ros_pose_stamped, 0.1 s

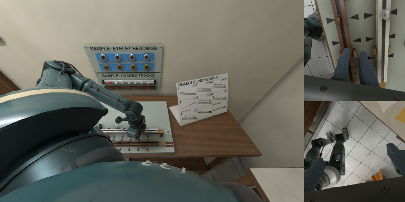R 268 -329 491, 0 -1 -100, 0 -100 1, 110. L 259 289 95, 0 1 -100, 94 35 1, 17. Base. Head 40 43. Camera 94 53 615, 56 47 -68, 64 -77 0
right_pose: {position: {x: 0.2680, y: -0.3290, z: 0.4906}, orientation: {x: 1.000, y: 0.000, z: -0.001, w: 0.003}}
right_gripper: {position: 0.1100}
left_pose: {position: {x: 0.2593, y: 0.2887, z: 0.0948}, orientation: {x: -0.570, y: -0.821, z: -0.006, w: 0.002}}
left_gripper: {position: 0.0171}
base: {forward: 0.0000, left: 0.0000, turn_left: 0.000}
head: {pan: 0.697, tilt: 0.749}

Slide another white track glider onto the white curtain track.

right_pose: {position: {x: 0.2673, y: -0.3289, z: 0.4911}, orientation: {x: 1.000, y: 0.000, z: -0.001, w: 0.002}}
left_pose: {position: {x: 0.2821, y: 0.2752, z: 0.0945}, orientation: {x: -0.686, y: -0.728, z: -0.005, w: 0.001}}
base: {forward: -0.0001, left: 0.0000, turn_left: 0.000}
head: {pan: 0.695, tilt: 0.748}
